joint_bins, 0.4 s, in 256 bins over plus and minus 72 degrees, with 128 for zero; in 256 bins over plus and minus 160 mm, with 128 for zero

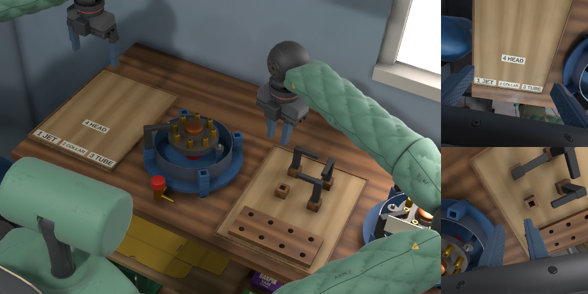R joints 133 46 -108 115 -58 91 -102, 620 -167 167, 0 0 -100, -23 -97 0, 28. L joints 133 60 -100 112 119 -106 51, 606 329 222, 0 0 -100, -5 -100 0, 110. Torso joints 330. Camera -453 -546 1188, 65 32 -69, 47 -88 4

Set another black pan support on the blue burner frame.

125 140 127 125 120 134 98 66 128 128 128 128 128 128 128 255 128
